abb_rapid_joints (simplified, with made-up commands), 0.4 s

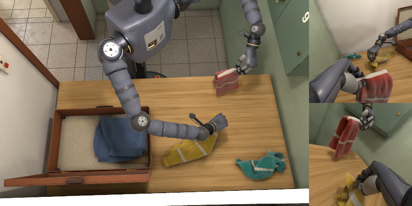R joints 68 20 -94 62 137 -37 -79, 586 33 118, 4 34 -94, 12 93 34, 0, tips 19 37 124, 22 51 126, 5 48 126, -13 47 122, -28 49 109. L joints 72 79 -85 109 121 -37 -14, 479 256 264, -13 -47 -88, -86 49 -14, 3, tips 14 -33 124, 22 -50 126, 2 -53 128, -13 -44 120, -28 -49 109. Torso joints 798. Base. Camera 638 -463 1402, -27 23 -94, 68 73 -2
T_ROB_R: MoveAbsJ [67.7,20.4,-94.1,61.9,137.4,-36.6,-78.6], v10, fine, tool0;
T_ROB_R: g_MoveTo 0.0;
T_ROB_R: Set_thumb [19.0,36.6,124.4];
T_ROB_R: Set_index [21.8,50.6,125.8];
T_ROB_R: Set_middle [4.9,47.9,125.6];
T_ROB_R: Set_ring [-12.6,47.2,121.7];
T_ROB_R: Set_little [-27.8,48.6,109.3];
T_ROB_L: MoveAbsJ [72.1,79.0,-85.1,108.7,120.7,-37.0,-14.1], v10, fine, tool0;
T_ROB_L: g_MoveTo 3.3;
T_ROB_L: Set_thumb [13.8,-33.1,124.4];
T_ROB_L: Set_index [21.8,-50.2,125.6];
T_ROB_L: Set_middle [2.5,-52.6,127.7];
T_ROB_L: Set_ring [-12.5,-43.8,120.4];
T_ROB_L: Set_little [-27.5,-48.8,109.3];
Set_torso [797.9];
Set_base [0.0,0.0,0.0];

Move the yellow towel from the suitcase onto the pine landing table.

T_ROB_R: MoveAbsJ [64.1,10.6,-94.3,50.3,138.4,-36.1,-82.7], v200, fine, tool0;
T_ROB_R: Set_thumb [22.1,80.6,97.9];
T_ROB_R: Set_index [18.0,23.3,110.6];
T_ROB_R: Set_middle [5.0,34.6,117.5];
T_ROB_R: Set_ring [-12.5,46.8,121.6];
T_ROB_R: Set_little [-27.8,49.3,109.3];
T_ROB_L: MoveAbsJ [72.0,79.0,-85.1,108.7,120.7,-36.9,-14.1], v10, fine, tool0;
T_ROB_L: g_MoveTo 0.0;
T_ROB_L: Set_thumb [21.2,-79.7,98.5];
T_ROB_L: Set_index [17.4,-22.9,110.7];
T_ROB_L: Set_middle [5.3,-35.3,117.3];
T_ROB_L: Set_ring [-11.5,-41.8,118.7];
T_ROB_L: Set_little [-27.7,-49.6,109.3];
Set_torso [798.9];
